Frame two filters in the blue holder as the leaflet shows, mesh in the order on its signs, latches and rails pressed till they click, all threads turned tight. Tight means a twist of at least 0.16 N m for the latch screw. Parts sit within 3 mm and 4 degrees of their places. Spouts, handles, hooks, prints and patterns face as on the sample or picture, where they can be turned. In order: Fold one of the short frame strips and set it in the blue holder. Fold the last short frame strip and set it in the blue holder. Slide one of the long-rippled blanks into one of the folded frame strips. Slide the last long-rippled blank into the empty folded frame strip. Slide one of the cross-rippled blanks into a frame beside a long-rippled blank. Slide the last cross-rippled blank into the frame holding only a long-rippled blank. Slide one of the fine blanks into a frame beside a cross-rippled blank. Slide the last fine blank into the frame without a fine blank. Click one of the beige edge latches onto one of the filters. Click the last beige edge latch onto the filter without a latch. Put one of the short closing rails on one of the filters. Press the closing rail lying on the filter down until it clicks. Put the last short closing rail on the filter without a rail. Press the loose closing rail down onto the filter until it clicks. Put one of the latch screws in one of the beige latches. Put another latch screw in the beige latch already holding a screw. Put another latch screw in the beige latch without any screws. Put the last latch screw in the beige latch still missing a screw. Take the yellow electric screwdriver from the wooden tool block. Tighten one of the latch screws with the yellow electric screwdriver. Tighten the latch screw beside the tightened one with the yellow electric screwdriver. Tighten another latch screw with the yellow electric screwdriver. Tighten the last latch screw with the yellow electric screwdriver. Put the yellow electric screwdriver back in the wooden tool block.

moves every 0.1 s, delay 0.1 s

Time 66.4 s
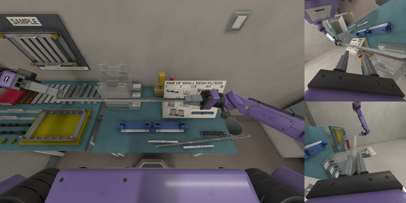C555 R537593318400500501500400500015e633569249 L409575314587550499457575550040e366574235 E500555

L471510497485494484500
L474514497484494483500
L477518498484495483500
L480522498484496483500
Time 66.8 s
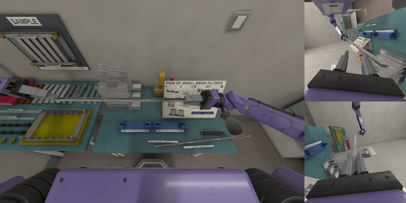C555 R537593318400500501500400500015e633569249 L397579313595530499472591529040e366575233 E500555

L484525499484497484500
L489528499483497484500
L493529499483498484500
R500500500500500501500 L496525499486499487500
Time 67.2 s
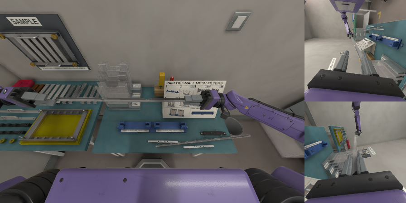C555 R537593318400500501500400500015e633569249 L392587313599510499490599510040e366575235 E500555

hold
L500507500496500497500
L500502500499500499500
hold
